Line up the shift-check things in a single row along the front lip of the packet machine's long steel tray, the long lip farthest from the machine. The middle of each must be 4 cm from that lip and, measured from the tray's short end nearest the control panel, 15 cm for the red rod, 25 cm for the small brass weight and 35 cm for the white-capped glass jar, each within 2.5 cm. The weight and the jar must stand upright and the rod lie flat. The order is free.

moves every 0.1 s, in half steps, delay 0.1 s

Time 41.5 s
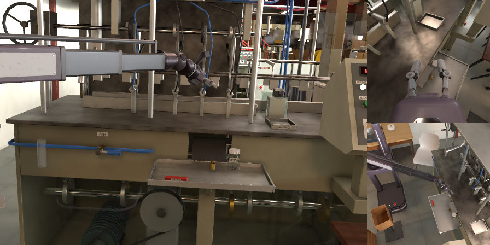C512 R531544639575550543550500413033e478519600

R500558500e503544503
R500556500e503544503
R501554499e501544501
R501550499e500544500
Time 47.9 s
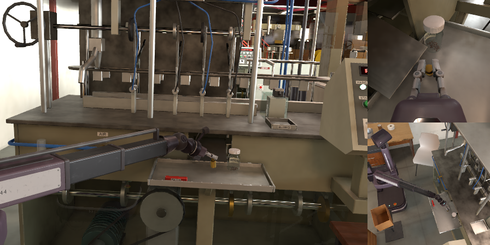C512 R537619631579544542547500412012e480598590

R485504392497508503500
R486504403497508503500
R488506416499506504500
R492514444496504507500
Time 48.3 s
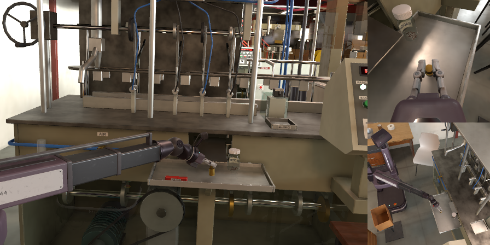C512 R534620609581546537542500409012e476598572

R497518470495504512500
R499516489496502510500
R500510497497500506523
hold
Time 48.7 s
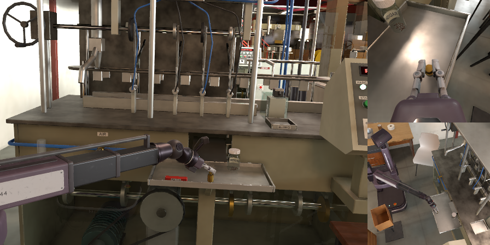C512 R533623603578552534540500408012e476598570

R500502500
hold
hold
hold
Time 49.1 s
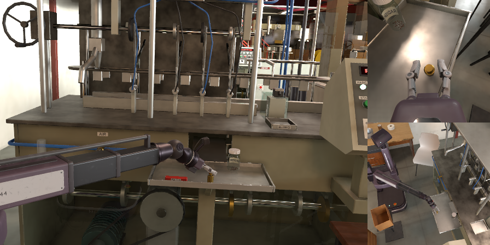C512 R533623603578553534540500408035e476598570

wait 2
R489494498501502496500
R476488494504504493500
R462492495503510494500
R450500498501516499496
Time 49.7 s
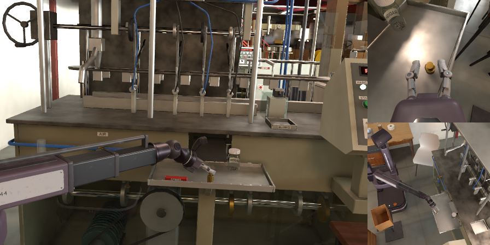C512 R530622602580550533538500408035e471598569

R434506505499524501500
R422508502497530506500
R418508504497530506500
R422506502497528506500
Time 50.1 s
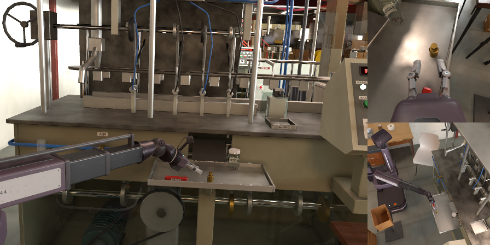C512 R515623602584552517520500402031e455598576

R442504504499522504500
R463504502500514503500
R484504499
R497502500500502500500
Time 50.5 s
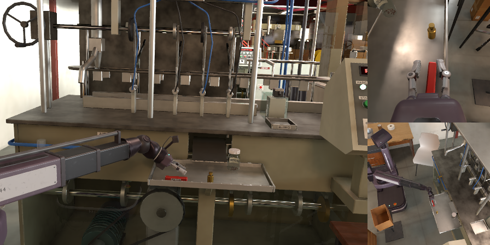C512 R503624603584554505507500400031e447598580

hold
hold
R500508500499494504500
R503516500499488510500
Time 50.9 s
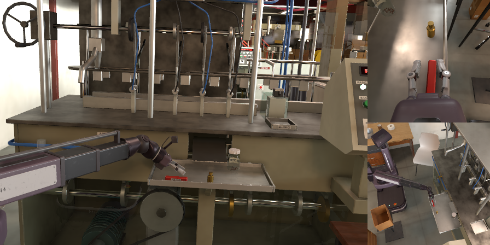C512 R503624603584555505507500400031e447598580

R508524500499484518500
R511530499497484524500
R510526501497488521500
R504524504499494516467
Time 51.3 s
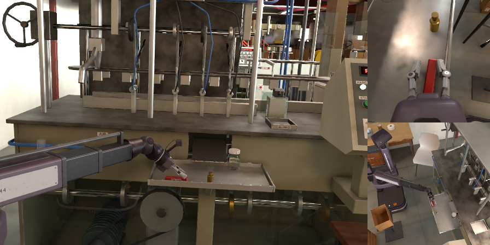C512 R505629602575565513517500401032e453598577

R504512501499498507500
R500502497500500503500
hold
hold
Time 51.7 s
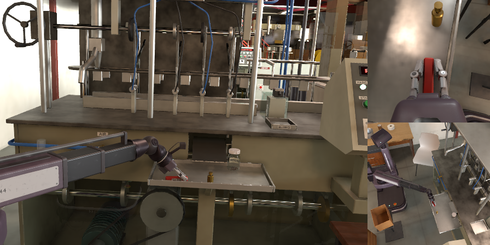C512 R505631603571569514519500402019e454598577

hold
hold
hold
R500492500501500493500
R503484500502500486500
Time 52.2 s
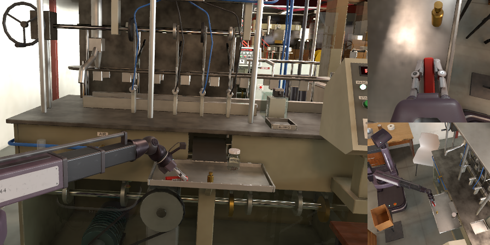C512 R506631603572568514519500402019e454598577

R501478499502502483500
R500478500504500484500
R500484500502500491500
R500492500501500496500
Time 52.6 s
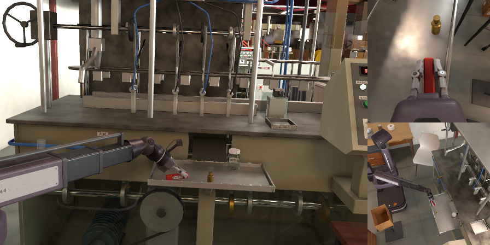C512 R506627603579560515519500402019e451598576

hold
hold
R515496511500502497500
R532492521500504494500
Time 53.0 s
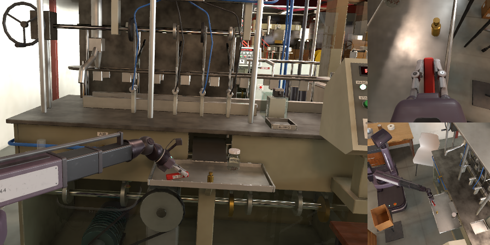C512 R507626604580558515518500402019e452598577

R558488534502508491500
R578484542502510489500
R591484540501512490500
R596488531500514492500
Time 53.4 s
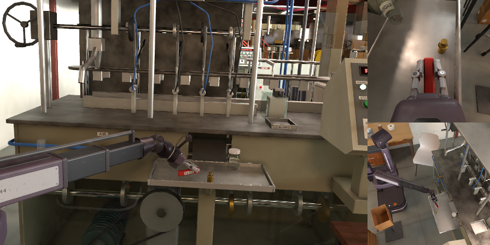C512 R522624612584553509511500401019e464598588

R600490518500514494500
R601494508501514496500
R600498494501512499500
R598502481501512501500
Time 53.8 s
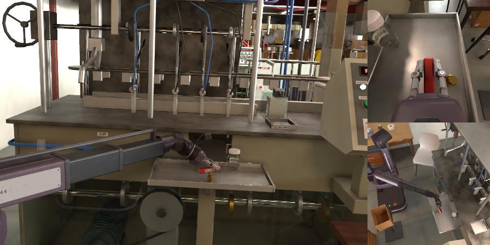C512 R544622614586550501501500400019e484598595

R592510465500510506500
R581518452499508513500
R561526450499504518500
R541532458501502523500
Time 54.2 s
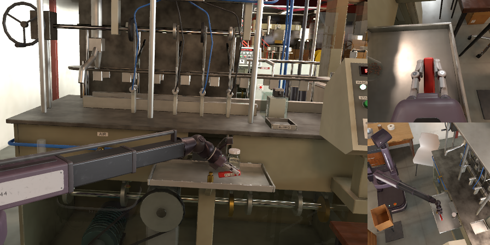C512 R562626605582558496495500400019e503598591

R521530474501500523500
R509524484501500520500
R503516494502500513500
R500508497502500507513
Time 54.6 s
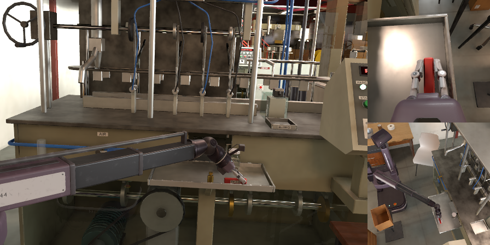C512 R565631601573568496495500400019e510598587

R500504500500500503500
hold
hold
hold
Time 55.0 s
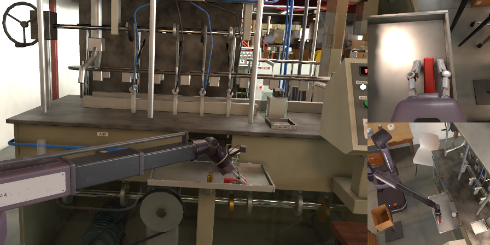C512 R565632601572569496495500400032e510598587

hold
R499494499500500494500
R497486500499498489500
R493474505499496480500
R491466510499492475500
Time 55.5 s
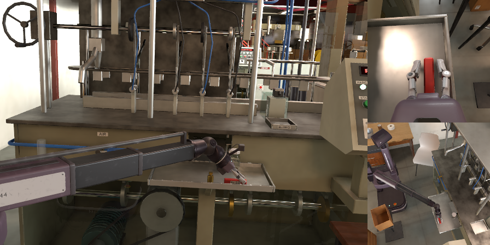C512 R564629601577563497496500400032e507598587

R487468523500484476500
R485474538501476482525
R483482560501470487500
R481486577502466491538
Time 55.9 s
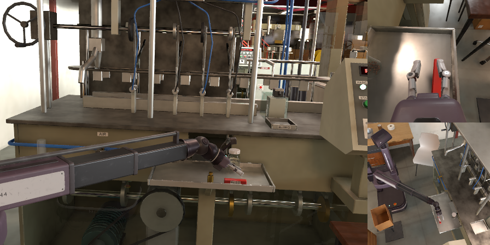C512 R561623609585552511513500401037e500598588

R477490590503464494500
R475494596501464496500
R476496597500464497500
R480496593501466499500
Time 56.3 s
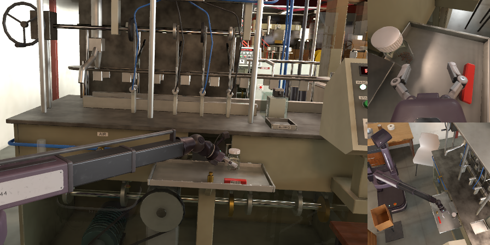C512 R556622629581549533538500408070e498598596

R484498572501474499500
R491498546500482500500
R497500521
hold
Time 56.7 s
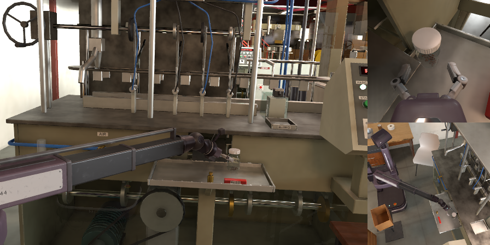C512 R553621641575548544551500414070e498598602

hold
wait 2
R512500505
R525504512499500501500
R539508519499500504500
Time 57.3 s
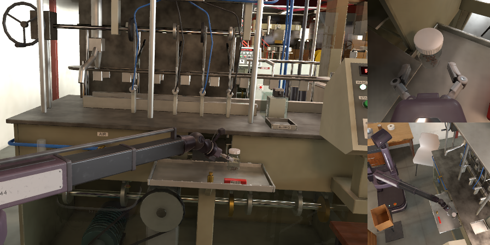C512 R555622641575549544551500414070e501598603

R544508523497500506500
R536506520
R520502513499500501500
R509500505
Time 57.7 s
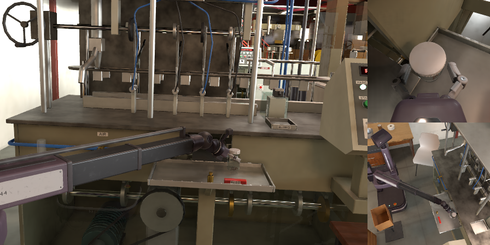C512 R563623646574552543551500414070e509598608

R501500501
R500500500500500500460
R499500499500500500460
R500500500500500500460
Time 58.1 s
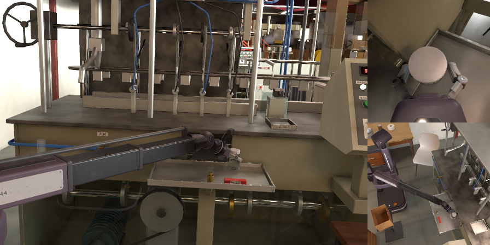C512 R564623646574552543551500414067e509598608

R500500500500500500460
R500500500500500500460
R500500500500500500490
R500500500500500500490
